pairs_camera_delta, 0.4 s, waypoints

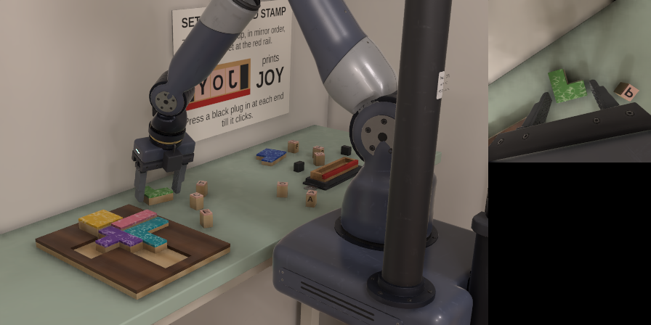R -172 56 1290, -19 81 55, 82 -18 54, 72. Camera 496, 1 -95 -32

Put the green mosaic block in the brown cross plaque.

position x=+0 y=+1 z=+0 grip=-24
